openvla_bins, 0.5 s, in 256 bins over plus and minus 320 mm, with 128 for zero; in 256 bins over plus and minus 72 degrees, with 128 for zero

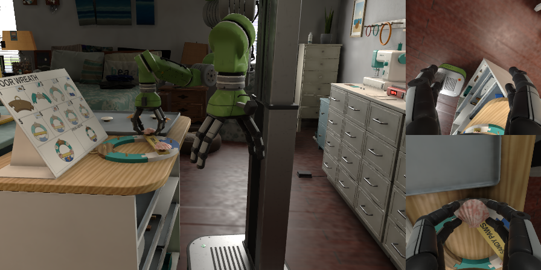R -204 -17 1266, -1 97 26, 99 5 -15, 48, tips 18 -32 147, 18 32 147, -18 32 147, -18 -31 147. L 56 46 737, -1 96 26, -91 10 -40, 126, tips 18 74 147, 18 -74 147, -18 -74 147, -18 74 147. Base. Camera 359, 1 -96 -26

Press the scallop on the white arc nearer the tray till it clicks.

128 119 123 128 128 128 50 128 133 128 128 123 128 128 123 128 128 133 128 128 128 128 128 128 128 255 128 128 128 128 128 128 128 128 128 128 128 128 128 128 128
